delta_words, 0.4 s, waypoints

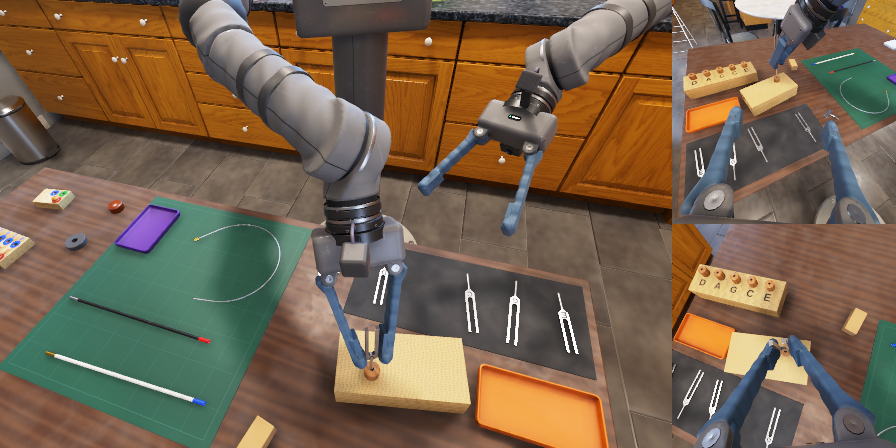R 20 431 174, 9 83 -55, -99 0 -17, 14. L 172 382 372, -58 54 -61, -68 10 73, 124. Camera 557, -4 74 67, 100 5 0

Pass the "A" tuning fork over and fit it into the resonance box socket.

R right 2 down 8 away 1 tipnear 2 tipleft 1 close 14 L right 0
